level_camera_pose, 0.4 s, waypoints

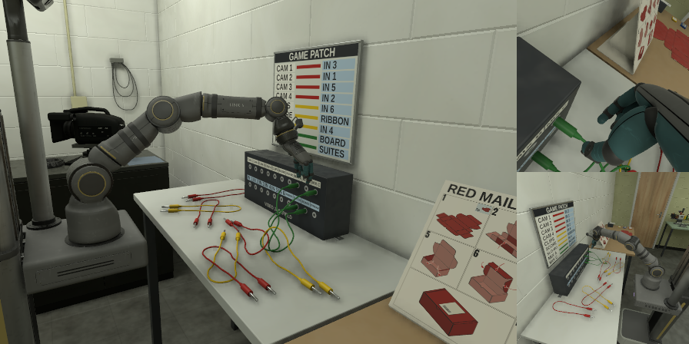R 136 260 1007, 11 94 32, 52 22 -83, 17, tips 12 18 104, 12 60 105, 6 36 62. Base. Camera 459, 0 24 97, 100 -1 0
R534565502511594532552522417017t500500500i500500500m500500500 B500500500

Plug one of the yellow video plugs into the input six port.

R528558498510594532552522417018m500500501
